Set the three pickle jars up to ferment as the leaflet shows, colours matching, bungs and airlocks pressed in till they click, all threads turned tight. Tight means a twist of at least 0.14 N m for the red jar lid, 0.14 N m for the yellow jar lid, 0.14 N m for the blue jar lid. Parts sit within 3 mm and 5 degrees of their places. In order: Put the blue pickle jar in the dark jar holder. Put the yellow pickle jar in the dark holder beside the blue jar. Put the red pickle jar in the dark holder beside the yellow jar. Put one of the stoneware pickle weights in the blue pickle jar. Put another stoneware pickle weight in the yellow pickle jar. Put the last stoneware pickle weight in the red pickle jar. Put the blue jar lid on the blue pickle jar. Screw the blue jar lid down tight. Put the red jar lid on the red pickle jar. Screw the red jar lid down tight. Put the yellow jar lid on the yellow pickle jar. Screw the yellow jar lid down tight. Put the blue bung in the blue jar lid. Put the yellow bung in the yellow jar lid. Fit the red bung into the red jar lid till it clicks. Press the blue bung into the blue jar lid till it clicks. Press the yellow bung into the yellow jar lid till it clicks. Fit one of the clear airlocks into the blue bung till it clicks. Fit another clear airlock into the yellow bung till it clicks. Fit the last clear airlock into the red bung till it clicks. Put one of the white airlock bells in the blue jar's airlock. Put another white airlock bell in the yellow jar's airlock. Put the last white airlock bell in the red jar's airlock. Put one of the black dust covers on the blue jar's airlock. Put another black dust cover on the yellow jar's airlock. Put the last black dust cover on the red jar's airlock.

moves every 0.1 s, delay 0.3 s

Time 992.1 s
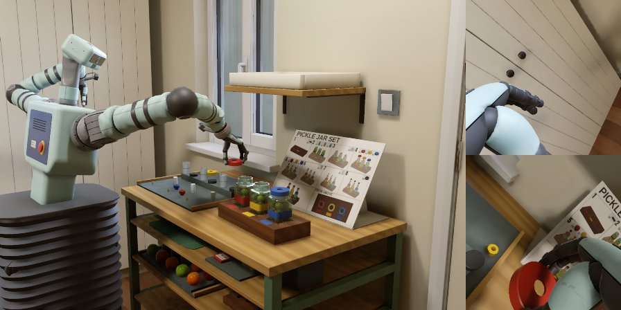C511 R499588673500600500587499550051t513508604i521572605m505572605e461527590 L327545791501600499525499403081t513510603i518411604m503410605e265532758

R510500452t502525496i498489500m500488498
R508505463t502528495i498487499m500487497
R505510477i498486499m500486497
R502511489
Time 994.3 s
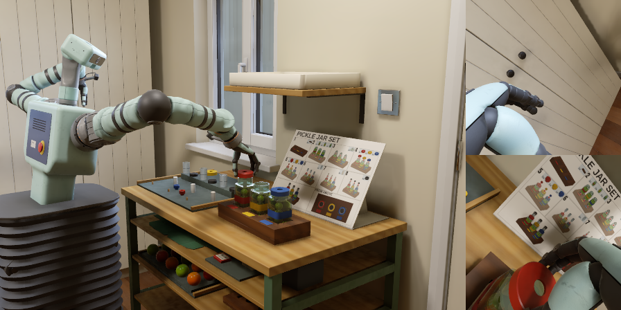C511 R507590636500600500588500548051t513508605i520571605m505572605e444528567 L327545791500600500525499403081t513510603i518411604m503410605e265531758

R499502499
hold
R499499500
Rt501522497
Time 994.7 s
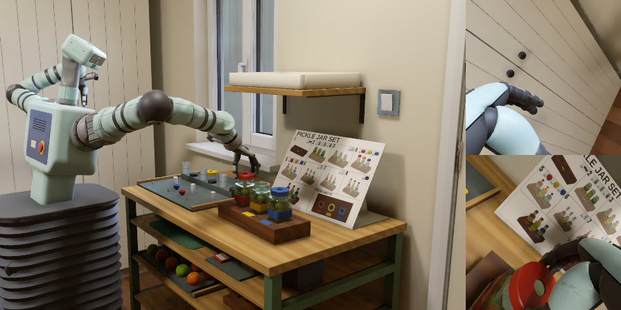C511 R508592636500600500588500548051t513508604i521571605m505572605e445529567 L327545791500600500525499403081t513510603i518411604m503410605e265531758

hold
R499499500t501521497i499490499m500490498
R499501500t501520497
R499502499500511500500
R499500500500530500500t501520498i499491500
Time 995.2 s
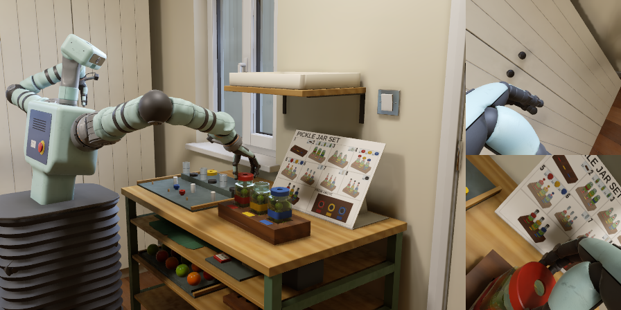C511 R508593636500600500588500548051t513508604i521571605m505572605e445529567 L327545791500600500525499403081t513510603i518411604m503410605e265531758

R499500500500542500500
R499500500500546499500
R500499501500547499500t503522497i498489499m500489498e523499529
R500500501499547500500t503526496i498488499m500487498
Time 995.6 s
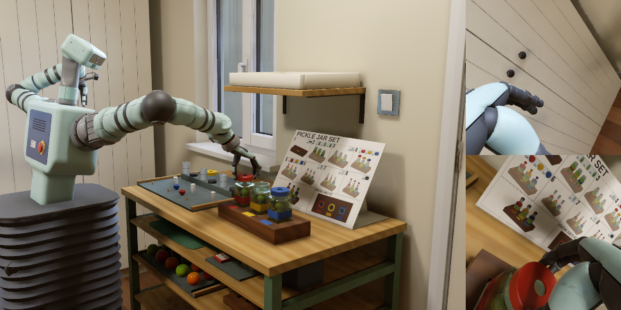C511 R508594636499600500598501520051t512508604i521572605m505572605e447529569 L327545791500600500525500403081t513510603i518411604m503410605e265531758

R500499500499547500500t504528495i498487499m500486498
R500499500499547500500
R500499500499546500500t504529494
R500499500499546499500i499487499m500486497
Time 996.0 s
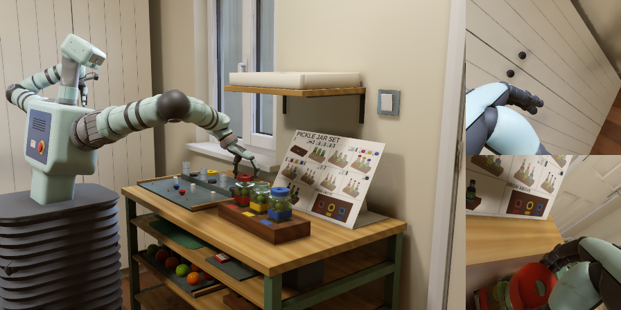C511 R508594636500600501587501451051t512508605i520571605m505572605e456529580 L327545791500600500525499403081t513510603i518411604m503410605e265531758

R500499500500547499500t503527495m500487497
R500499499500547500500
R500499499500546500500t502524496i499488499m500488498
R500499499500546500500t502522497i499489499m500489498
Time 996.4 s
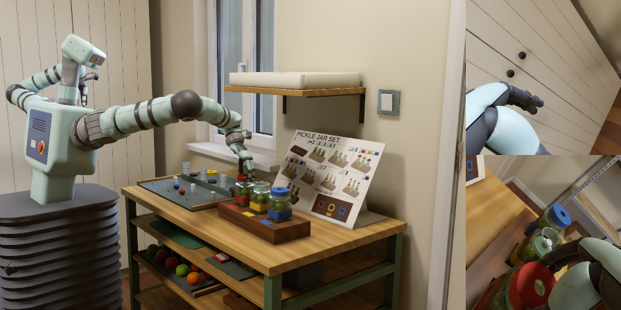C511 R508594636500600500534500406051t513508605i520572605m505572605e463530595 L327545791500600500525499403081t513510603i518411604m503410605e265531758

R499499499499536500500t502520497i499490499
R499499500499517500500t502519498m500490499
hold
Rt502520497
